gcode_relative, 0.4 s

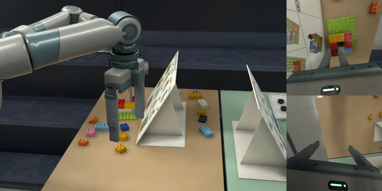R 713 -5 1131, 0 0 -100, 0 100 0, 128. L 383 666 879, 0 0 -100, -91 -43 0, 28. Base. Camera 1147 -775 1604, -41 82 -40, 90 44 -2

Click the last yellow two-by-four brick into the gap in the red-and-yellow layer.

T2 G91 G1 X0.3 Y-0.1 Z38.1 A-0.1 B0.0 C-7.3 S28.1
